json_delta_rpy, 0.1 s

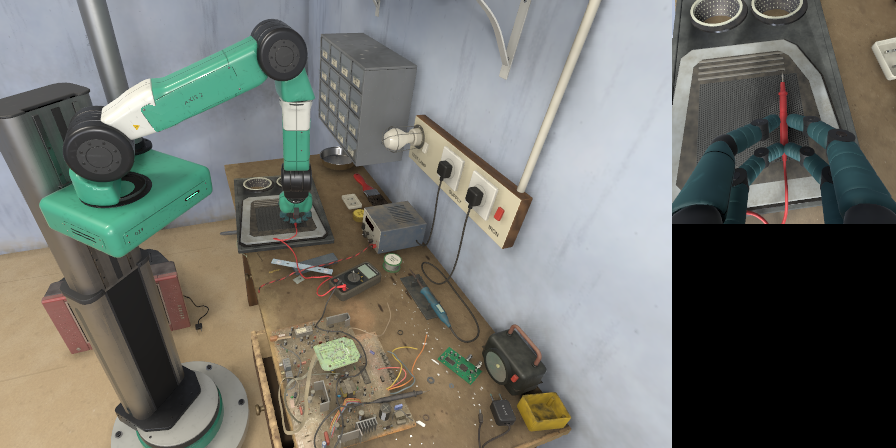R 255 404 54, -28 45 -85, 84 54 0, 6, tips 18 -11 147, 18 11 147, -18 7 145, -18 -7 145. Camera 765 -450 779, -32 73 -61, 90 43 5

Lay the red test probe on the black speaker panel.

{"arm": {"grip": 0.10, "thumb": {"thumb_x": 0.0, "thumb_y": -3.0, "thumb_z": 0.0}, "index": {"index_x": 0.0, "index_y": 3.7, "index_z": -0.1}, "middle": {"middle_x": 0.0, "middle_y": 2.0, "middle_z": 0.0}, "ring": {"ring_x": 0.0, "ring_y": -2.0, "ring_z": 0.0}}}
